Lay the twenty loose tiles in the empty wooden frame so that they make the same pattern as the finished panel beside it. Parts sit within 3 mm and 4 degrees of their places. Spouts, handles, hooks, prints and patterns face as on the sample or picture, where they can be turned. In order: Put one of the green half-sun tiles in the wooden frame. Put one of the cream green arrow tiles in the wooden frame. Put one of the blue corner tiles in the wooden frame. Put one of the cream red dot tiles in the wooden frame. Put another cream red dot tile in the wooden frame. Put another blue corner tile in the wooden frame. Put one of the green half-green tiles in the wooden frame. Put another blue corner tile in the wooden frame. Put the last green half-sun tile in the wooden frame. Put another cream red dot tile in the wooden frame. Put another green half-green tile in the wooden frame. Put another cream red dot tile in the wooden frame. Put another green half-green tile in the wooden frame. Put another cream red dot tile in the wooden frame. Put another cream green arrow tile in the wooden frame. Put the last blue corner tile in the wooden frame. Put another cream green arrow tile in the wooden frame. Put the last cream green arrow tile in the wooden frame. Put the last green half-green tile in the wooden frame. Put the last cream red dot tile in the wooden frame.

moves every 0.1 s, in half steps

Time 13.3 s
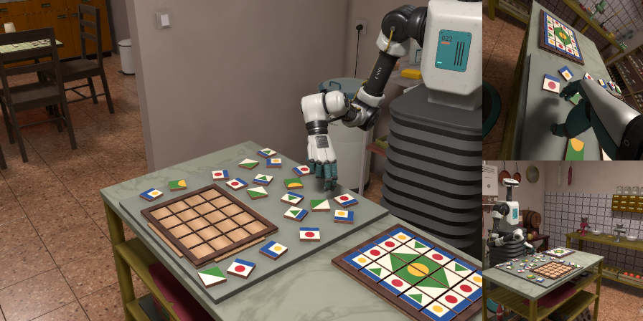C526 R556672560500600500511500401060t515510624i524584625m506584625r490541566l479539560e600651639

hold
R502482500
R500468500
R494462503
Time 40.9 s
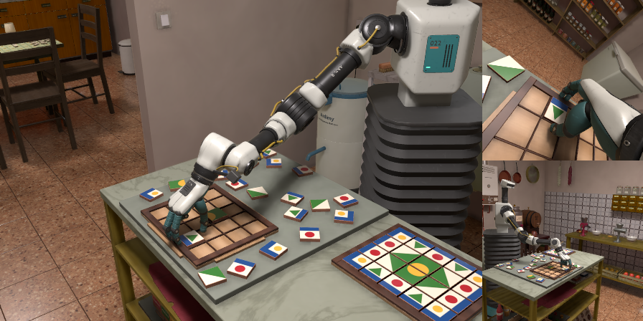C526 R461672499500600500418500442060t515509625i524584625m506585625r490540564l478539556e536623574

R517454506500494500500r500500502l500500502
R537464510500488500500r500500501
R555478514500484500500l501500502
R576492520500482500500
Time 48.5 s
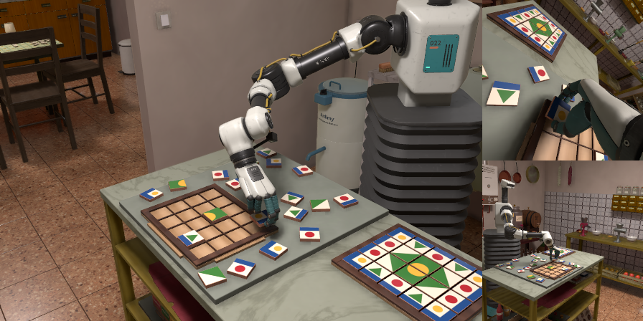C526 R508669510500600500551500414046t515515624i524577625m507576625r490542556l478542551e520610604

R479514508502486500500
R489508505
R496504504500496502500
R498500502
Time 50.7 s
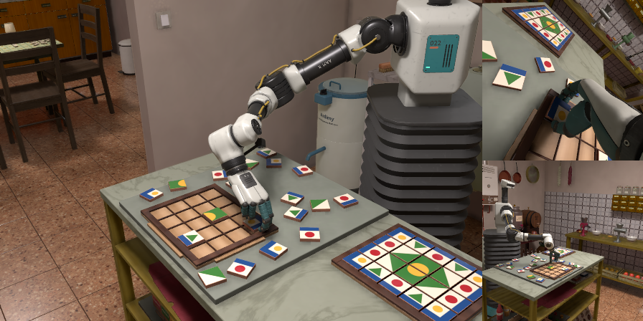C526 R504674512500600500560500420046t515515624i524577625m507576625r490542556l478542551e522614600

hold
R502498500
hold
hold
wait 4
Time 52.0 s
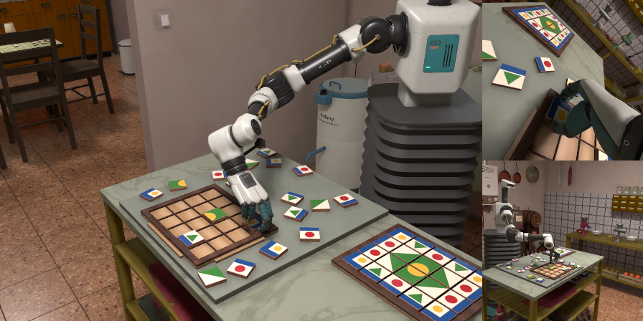C526 R503674512500600500560500420049t515513624i524578625m507577625r490542556l478542551e523614600

Rt500494500i500508500m500509500r500499502l500499501
R504498500t500496500i500508500m500509500r501497503l501497503
Rt500499500i500506500m500507500r500499506l500499504
Rr500500504l500499503
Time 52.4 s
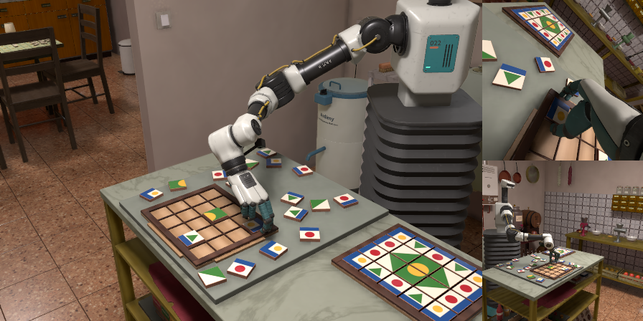C526 R504674512500600500560500420062t515509624i524586625m507586625r490540561l478540554e523614600

R502490500r500499503l500501504
R502474500i500499500m499502501r500500502l501499504
R506460501500494500500i500498500m499499500r500500502l501499504
R514456500500484500500i500498500m500497500r500500502
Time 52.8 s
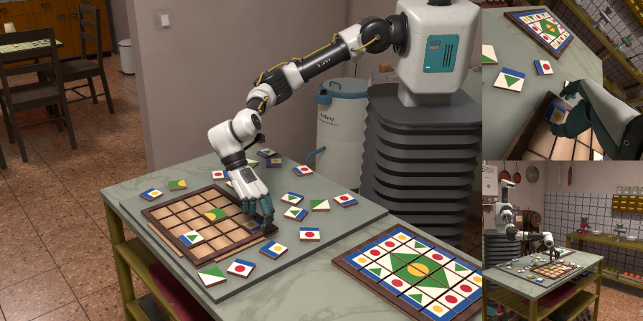C526 R504670512500600500562500421062t515509624i524586625m506587625r490540564l479539559e521612601

R529464495500474500500i500498500r500500502
R543478491500466500500
R560492486500462500500
R572498484500458500500
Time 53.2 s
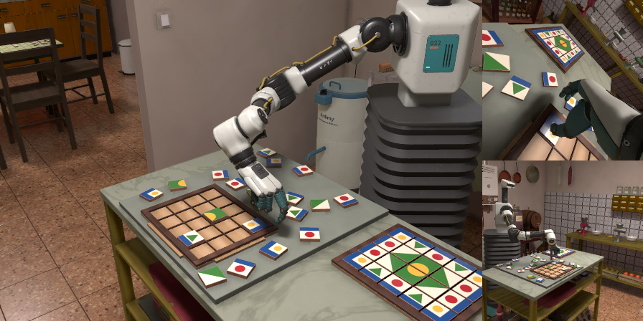C526 R513666510500600500579500438060t515509624i524584625m506585625r490540565l479539560e523615596

R578496482500458500500
R578496484500460500500
R574502486500460500500
R566508487500458500500
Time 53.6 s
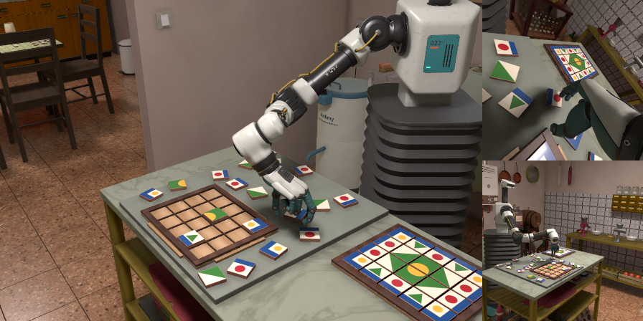C526 R528667506500600500593500463060t515509624i524584625m506585625r490540565l479539560e531623587

R553514490500462500500
R543518491500466498500
R533518494500470500500
R525516497500476500500
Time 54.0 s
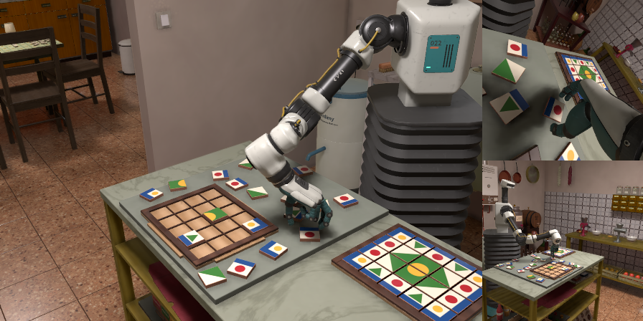C526 R535670504500600500599500483060t515509624i524584625m506585625r490540565l479539560e539629578

R518512500500484500500
R512508501500492500500
R508502501500496500500
R504500500
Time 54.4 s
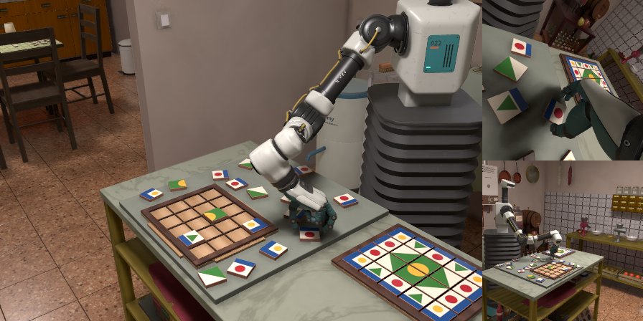C526 R538673504501600500600499491060t515509624i524584625m506585625r490540565l479539560e542631575

hold
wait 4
R502494502
hold
hold
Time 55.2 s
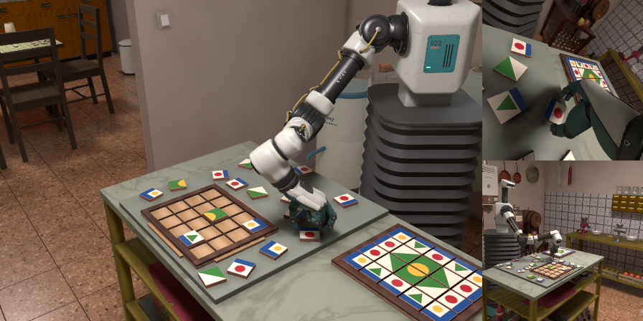C526 R538673504501600500600499491060t515509624i524584625m506585625r490540565l479539560e542631575

hold
R502504502
R502510504
R502516504
R502518502500498502500
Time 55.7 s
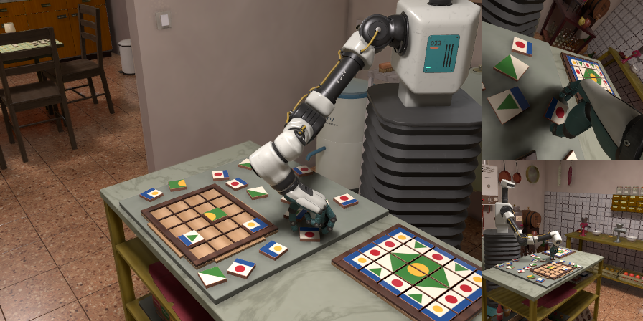C526 R538675504500600500600500491060t515509624i524584625m506585625r490540565l479539560e543632575

R502514500
R502508500
hold
R502500502
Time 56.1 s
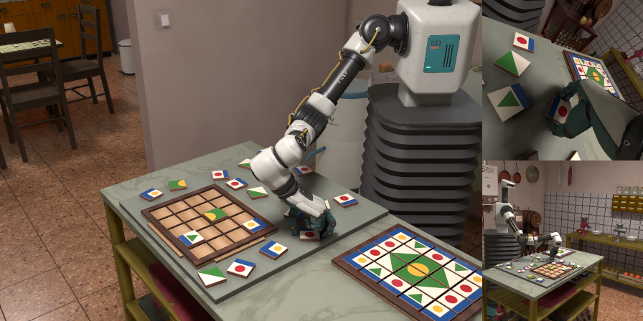C526 R537678504500600500600500492060t515509624i524584625m506585625r490540565l479539560e544632575

hold
hold
Rt500505500i500495500m500495500
hold
Rt500505500i500495500m500495500
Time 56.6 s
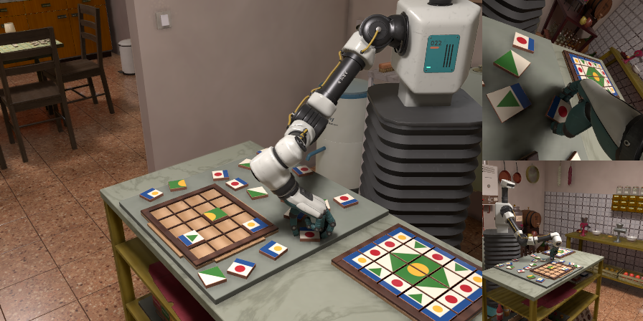C526 R538678504500600500600500492053t515513624i524580626m506582625r490540565l479539560e544632575

Rt500504500i500495500m500495500
Rt500504500i500495500m500495500
Rt500499500i500499500m500495500
Rt500502500i500498500m500499500
Rt500507499i499496499m500498499r500501499l500500499
Rt501512499i499494499m500496499r500500497l501500497
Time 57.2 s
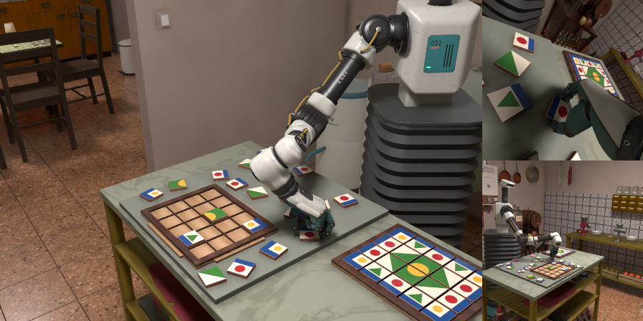C526 R538678504500600500600500492048t515515624i524578626m506579625r490540565l479539560e544632575

Ri499494499
R504494502t501512498i500493499m500495499r500500497l501500497
R504482502i500492499m500494499r500500497l500500497
R502466500500502500500r500500497
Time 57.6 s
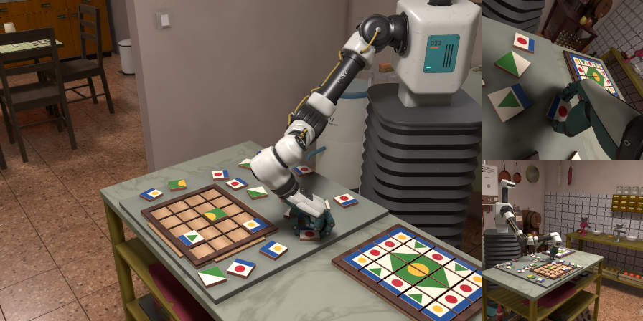C526 R538677504500600500600500492046t515517624i524578625m507578625r490540561l479539556e544632575

R498456500500510500500r500500497l500500498
R494456499500522500500r500501497l500501498
R488462501500532500500
R482466500500538500500
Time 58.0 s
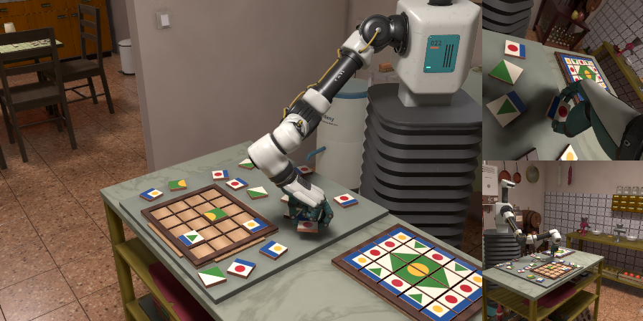C526 R536670504500600500598500479046t515516624i524577625m507578625r490541558l479540553e539630579

R476474499500540500500r499501499l500501498
R470480497498540500500
R466488494498542500500
R466492496500542500500r500501499l500501499
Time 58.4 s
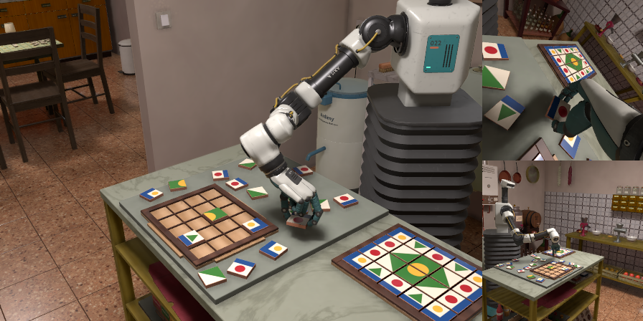C526 R530666503500600500588500453046t515516624i524577625m507578625r490541557l478541551e533625586

R464496496500542500500
R464496496500540500500
R464496496500540500500
R464496496500540502500
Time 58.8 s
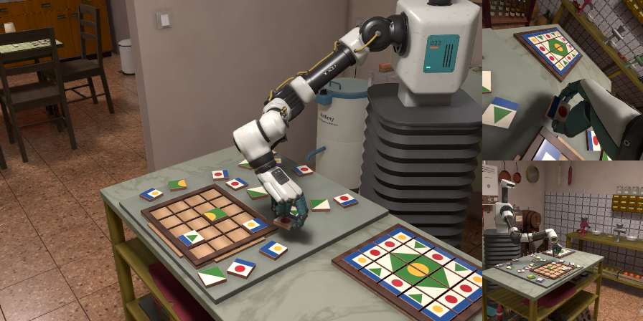C526 R522666502501600501571500430046t515516624i524577625m507578625r490542556l478542551e529622592

R464496496498542502500
R466496496498542500500
R464496496500540500500
R464498494500540500500
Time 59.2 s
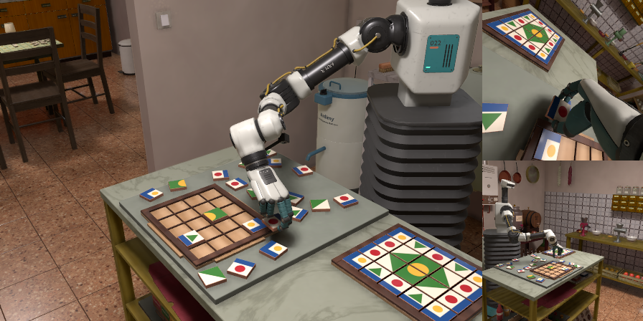C526 R516666501501600500551500414046t515516624i524577625m507578625r490542556l478542551e526619596

R464498494500540502500
R464496496500542502500
R464496496500542502500
R464496496500540500500
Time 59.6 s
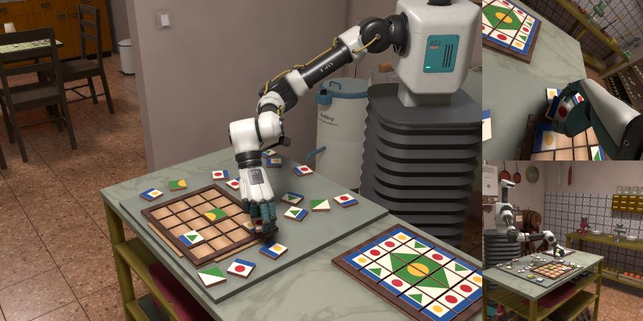C526 R508666500500600500525500403046t515516624i524577625m507578625r490542556l478542551e525618599

R464496494500540500500
R466496494500540502500t502512498i499493499r500501500
R466496494500542502500
R464496496500542502500
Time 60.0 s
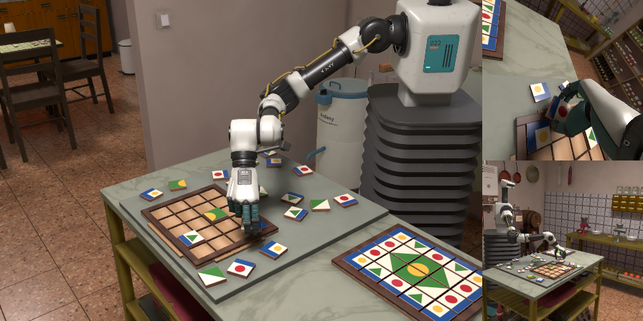C526 R499666498500600500493500400046t516516624i524577625m507577625r490543556l478542551e526620598

R464496496500542500500
R464496496500540500500
R464496494500540502500
R464496496500540502500
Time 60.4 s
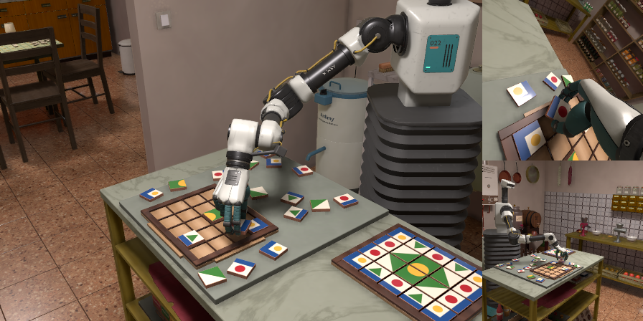C526 R491666497500600500465500406046t516516624i524577625m507577625r490543556l478542550e529623595

R468496497500540502500
R470498497500542500500
R474502497500542500500
R478506496500540502500
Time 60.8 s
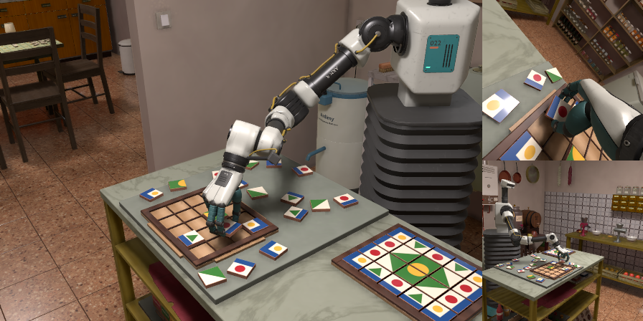C526 R485666497501600500440501420046t516516624i524577625m507577625r490543556l478542550e533627589

R484510496500536502500
R488514499502532500500
R492516501500526500500
R494514501500520502500
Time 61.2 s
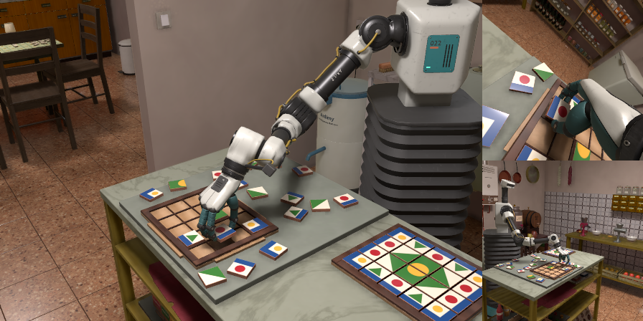C526 R482670496501600500423501436046t516516624i524577625m507577625r490543556l478542550e538630583

R496510502500514502500
R498504500
Rt500512499
R502498502500502500500
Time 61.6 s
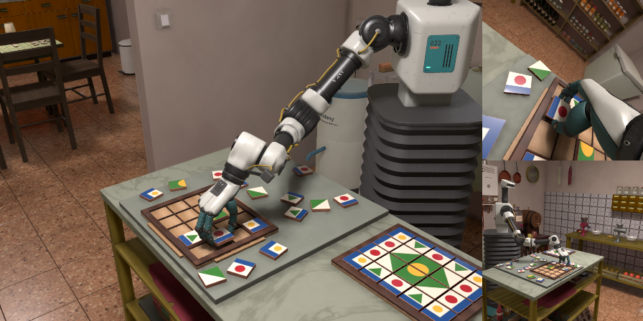C526 R481672496500600500419500441046t516516624i524577625m507577625r490543556l478542550e539631581

hold
hold
hold
R504500502500498500500
R504506502
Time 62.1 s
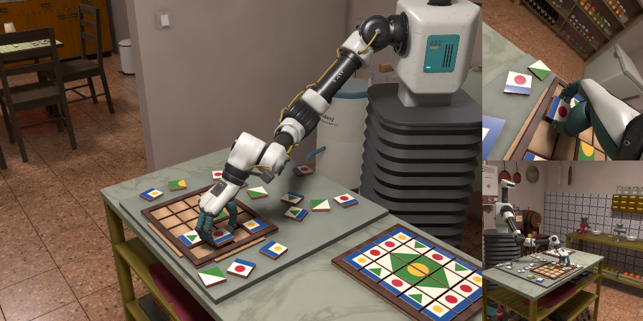C526 R481672496500600500419500441046t515516624i524577625m507577625r490543556l478542550e540631581

R504510504
R504510502
R502504502500500502500
R502500500
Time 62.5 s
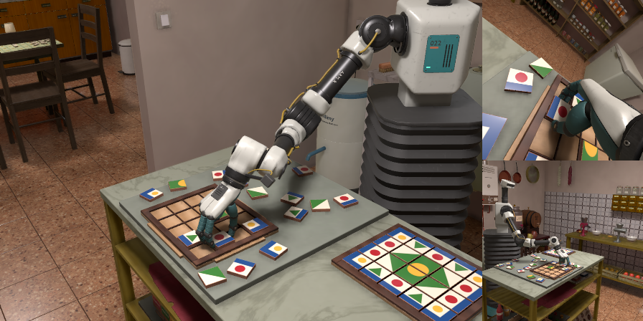C526 R481675496500600500419500441046t515516624i524577625m507577625r490543556l478542550e540632581

hold
hold
hold
Rt500506500i500497500m500498500
Rt500501500i500499500m500499500
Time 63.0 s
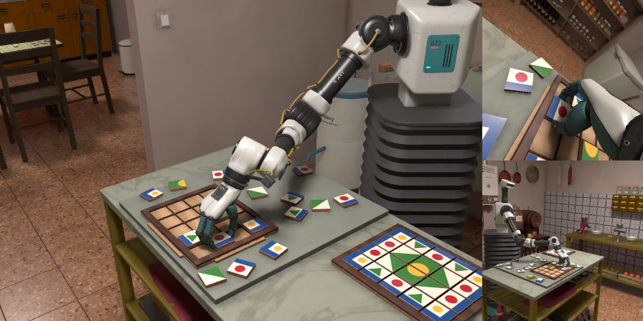C526 R481675496500600500419500441047t515515625i524577625m507578625r490543556l478542550e540632581

Rt500498500i500502500m500502500
Rt500496500i500504500m500504500
Rt500494500i500507500m500507500r500499502l500499501
Ri500505500m500505500r500500504l501498505
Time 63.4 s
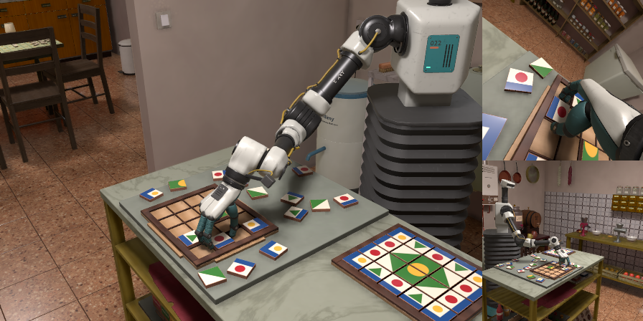C526 R481675496500600500419500441058t515510625i524583625m507583625r490542557l478541551e540632581

Rt500498500m500502500r500499503l500499504
Rr500498506l501498504
R502488502l501499504
R502472502r500499505l501499504
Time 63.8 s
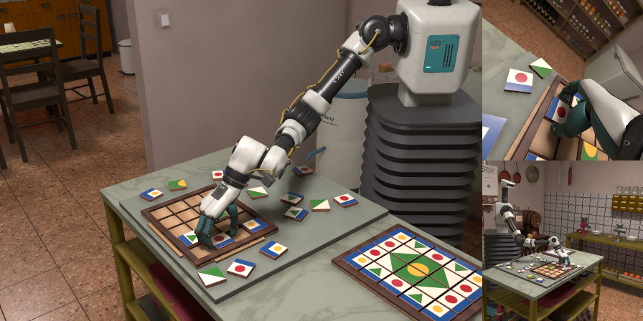C526 R481674496500600500419500441060t515509625i524584625m507584625r490540564l479539557e540632581

R504460498500496500500r500500502
R509456491500488500500r500500502
R517462478500482500500
R524474464500476500500
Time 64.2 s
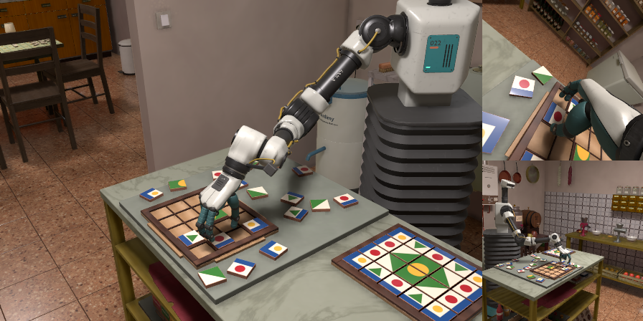C526 R482667494500600500423500436060t515509625i524584625m507584625r490540566l479539559e539630581

R530486449500474500500
R535494439500472500500
R537500438500472500500
R536508444500472500500
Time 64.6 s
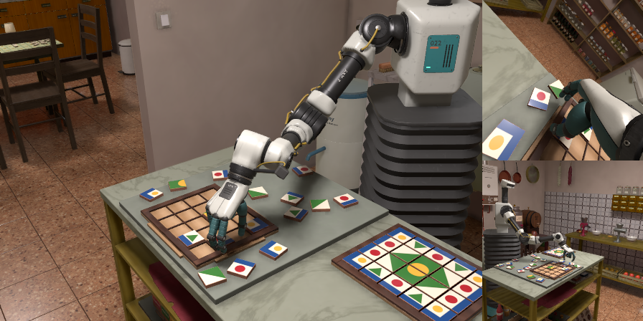C526 R489667481500600501439501421060t515509625i524584625m507584625r490540566l479539559e543629570

R529514455498474500500
R522516464498476500500
R517516476500480500500
R514516481500484500500
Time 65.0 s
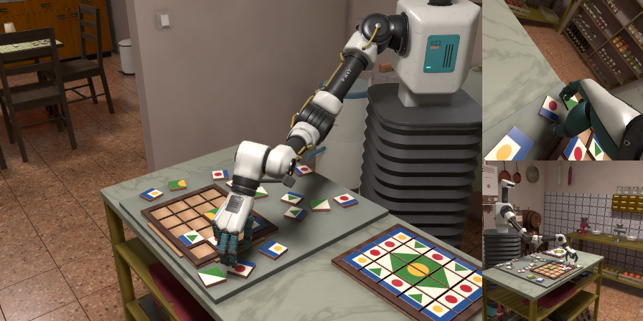C526 R493671474500600501452501412060t515509625i524584625m507584625r490540566l479539559e547627563

R511512487500490500500
R507506493498494500500
R506502497
R504498500500498502500
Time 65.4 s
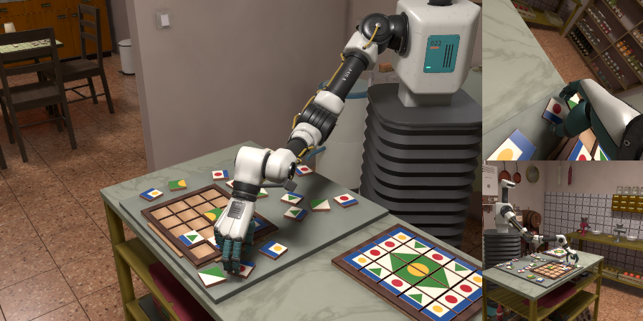C526 R494673472500600500456500410060t515509625i524584625m507584625r490540566l479539559e548626561

hold
R502496502500500500500
hold
hold
hold
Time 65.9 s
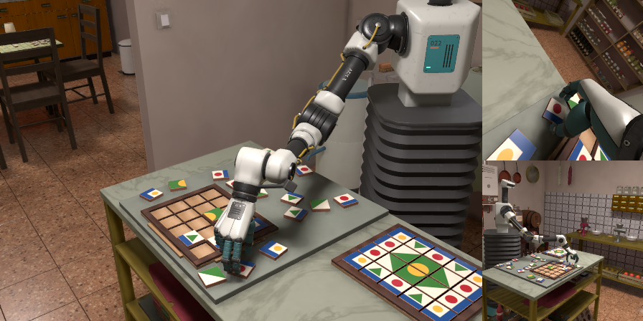C526 R494673472500600500456500410060t515509625i524584625m507584625r490540566l479539559e549626560

R502502502
R502508502
R504514502
R504516502
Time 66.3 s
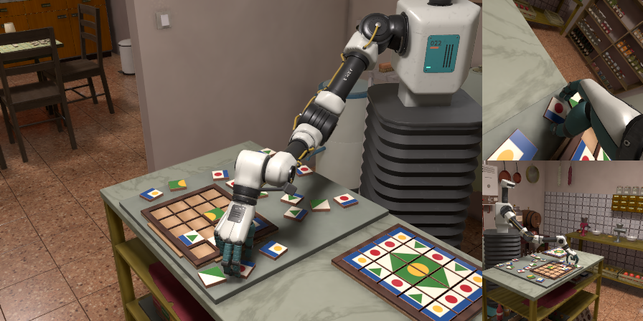C526 R494676472500600500456500410060t515509625i524584625m507584625r490540566l479539559e549626560

R502514502
R502506502
R502502502
hold
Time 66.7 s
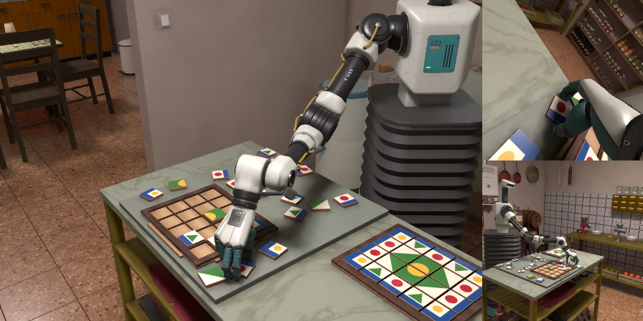C526 R494678472500600500456500410060t515509625i524584625m507584625r490540566l479539559e550626559

hold
Rt500505500i500495500m500495500
Rt500510500
Rt500504500i500495500m500495500
Rt500504500i500495500m500495500
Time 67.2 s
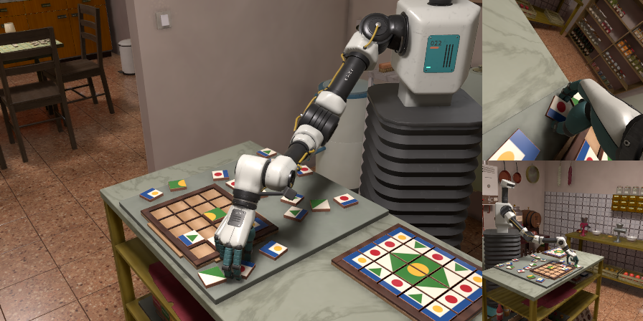C526 R494678472500600500456500410050t515515625i524580625m507580625r490540566l479539559e550626559

Rt500504500i500495500m500495500
Rt500503500i499499500m500499500
Rt501508499i499498500m500498500r500500498l500501499
Rt501512498i499496499m499496499r500500497l501500497
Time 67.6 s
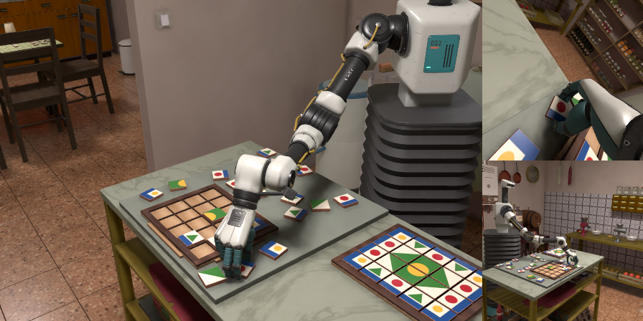C526 R494678472500600500456500410047t515516625i524578626m507578625r490540565l479539558e550626559

R502494504r500500497l501500497
R502482504t500512498i500492499m500493498r500500497l501500497
R502466504500502500500r500500497
R504454504498510500500r500500497l500500498
